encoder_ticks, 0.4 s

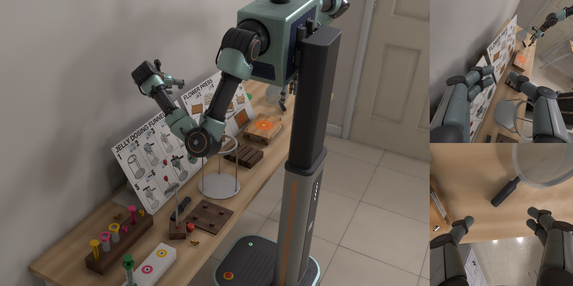R joints -56 74 97 61 -39 107, 184 -551 94, -4 -5 -100, -4 -100 5, 93, tips 0 -58 146, 12 53 147, -12 53 147. L joints 2 30 124 83 -92 63, 399 133 387, 6 -80 -59, -89 -32 34, 25, tips 0 22 145, 12 -20 146, -12 -21 146. Torso joints 914. Base. Camera -539 1472 1229, 41 -72 -56, -87 -50 1
1406,2895,3152,2745,1606,3265,93,0,-58,146,12,53,147,-12,53,147,2070,2386,3457,2994,1003,2759,25,0,22,145,12,-20,146,-12,-21,146,914,0,0,2048

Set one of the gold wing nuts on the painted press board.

1366,2860,2997,2983,1756,3341,64,0,-45,145,12,33,133,-12,33,133,2071,2386,3456,2993,1002,2759,26,0,22,145,12,-20,146,-12,-21,146,914,0,0,2048
